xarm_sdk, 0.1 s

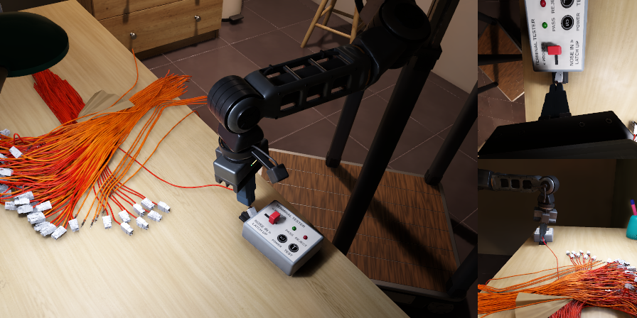R 396 596 46, -17 -7 -98, 46 88 -14, 1. Camera 388 1179 697, 4 -72 -69, -98 -15 10
arm.set_servo_cartesian([396.2, 596.3, 46.4, -171.7, -6.8, 151.3])
arm.set_gripper_position(6)

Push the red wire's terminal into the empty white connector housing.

arm.set_servo_cartesian([394.6, 597.3, 45.6, -171.7, -6.1, 150.8])
arm.set_gripper_position(0)
